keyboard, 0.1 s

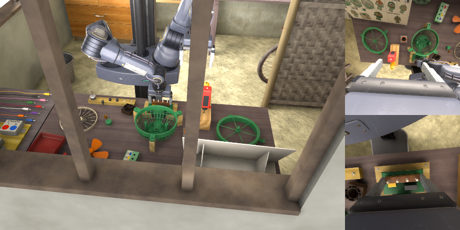R -49 1025 1206, 3 97 26, 100 0 -10, 95. L 107 684 1053, 0 100 0, -99 0 10, 110. Base. Camera 1085, 1 68 73, 100 -1 0

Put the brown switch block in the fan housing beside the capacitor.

R> f2 x8
